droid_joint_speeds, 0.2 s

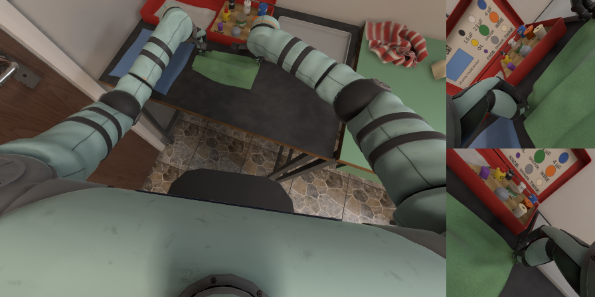R joints 68 16 -58 59 49 -84 96, 635 -42 25, 0 0 -100, 97 -23 0, 0, tips 14 38 103, 19 48 104, 3 42 103. L joints 49 20 -17 65 46 -74 29, 653 176 22, 0 0 -100, -98 22 0, 0, tips 16 -37 102, 18 -46 105, 2 -44 104. Torso joints 252. Base. Head 8 66. Camera 110 9 548, 29 6 -95, 14 -99 -2

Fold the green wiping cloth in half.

[0.00, 0.00, 0.00, 0.00, 0.00, 0.00, 0.00, 1.00, 0.000, 0.000, 0.000, 0.000, 0.000, 0.000, 0.000, 0.000, 0.000, 0.11, -0.01, 0.02, -0.07, 0.04, -0.07, 0.01, 1.00, 0.000, 0.000, 0.000, 0.000, 0.000, 0.000, 0.000, 0.000, 0.000, 0.000, 0.000, 0.000, 0.00, 0.00, 0.00]
